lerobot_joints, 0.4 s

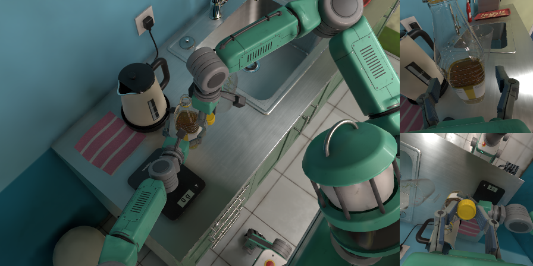R joints 118 27 76 99 -66 -86 -119, 479 -126 301, 0 0 -100, -13 99 0, 36. L joints 87 15 70 89 12 5 77, 567 -127 143, 33 -87 -38, -93 -35 0, 102. Torso joints 436. Base. Camera 184 277 1182, 29 -35 -89, -81 -59 -2
{"right_j1.pos": 118.0, "right_j2.pos": 27.1, "right_j3.pos": 76.4, "right_j4.pos": 99.1, "right_j5.pos": -65.6, "right_j6.pos": -86.1, "right_j7.pos": -119.4, "right_grip.pos": 31, "left_j1.pos": 86.9, "left_j2.pos": 15.2, "left_j3.pos": 70.2, "left_j4.pos": 88.9, "left_j5.pos": 12.3, "left_j6.pos": 5.4, "left_j7.pos": 76.7, "left_grip.pos": 88, "t1.pos": 436.0, "forward.pos": 0.0, "left.pos": 0.0, "turn_left.pos": 0.0}

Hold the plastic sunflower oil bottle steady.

{"right_j1.pos": 117.7, "right_j2.pos": 23.1, "right_j3.pos": 73.2, "right_j4.pos": 82.0, "right_j5.pos": -64.5, "right_j6.pos": -88.6, "right_j7.pos": -119.0, "right_grip.pos": 25, "left_j1.pos": 85.6, "left_j2.pos": 10.6, "left_j3.pos": 70.1, "left_j4.pos": 83.0, "left_j5.pos": 12.7, "left_j6.pos": 4.3, "left_j7.pos": 76.7, "left_grip.pos": 64, "t1.pos": 435.5, "forward.pos": 0.0, "left.pos": 0.0, "turn_left.pos": 0.0}
